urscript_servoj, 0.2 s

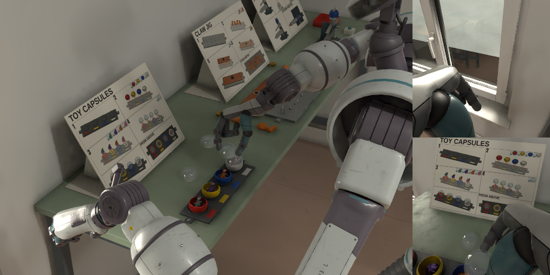R joints 68 71 -70 135 30 -50 91, 551 -163 111, 4 46 -89, 100 -8 0, 29, tips 22 23 153, 22 90 155, 9 55 79. L joints 32 43 0 115 31 -74 65, 716 401 137, 30 -39 -87, -79 -62 0, 40, tips 22 -17 153, 22 -99 155, 8 -54 92. Torso joints 480. Camera -48 1286 1113, 36 -77 -53, -91 -42 -1
servoj([1.1857, 1.2362, -1.2272, 2.3649, 0.5273, -0.8708, 1.5959]) # right
rq_move(193) # right
set_thumb([0.022, 0.023, 0.153]) # right
set_index([0.022, 0.090, 0.155]) # right
set_middle([0.009, 0.055, 0.079]) # right
servoj([0.5645, 0.7449, -0.0084, 1.9991, 0.5461, -1.2862, 1.1396]) # left
rq_move(170) # left
set_thumb([0.022, -0.017, 0.153]) # left
set_index([0.022, -0.099, 0.155]) # left
set_middle([0.008, -0.054, 0.092]) # left
set_torso([0.480])

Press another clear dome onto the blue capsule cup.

servoj([1.1847, 1.2362, -1.2270, 2.3621, 0.5283, -0.8668, 1.5969]) # right
rq_move(225) # right
set_thumb([0.023, 0.041, 0.150]) # right
set_index([0.024, 0.074, 0.152]) # right
servoj([0.5641, 0.7447, -0.0083, 1.9980, 0.5464, -1.2852, 1.1392]) # left
set_middle([0.009, -0.055, 0.092]) # left
